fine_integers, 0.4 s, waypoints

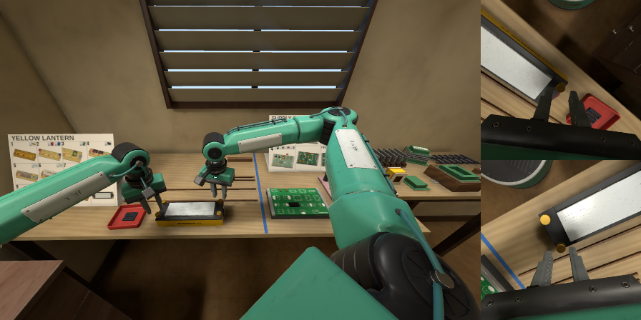R 512 -251 95, 0 0 -100, 79 62 0, 27. L 593 -40 97, 0 -1 -100, 12 99 -1, 27. Base. Camera 126 -55 545, 66 -50 -56, -61 -80 0
51161,-25142,9545,-13719,-28252,51,2706,59294,-4046,9712,1875,31314,-91,2684,0,0,0

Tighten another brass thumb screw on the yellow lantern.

51233,-25116,8385,-612,-31384,44,2707,59398,-4125,8526,-11401,29279,-117,2684,1,-1,-1
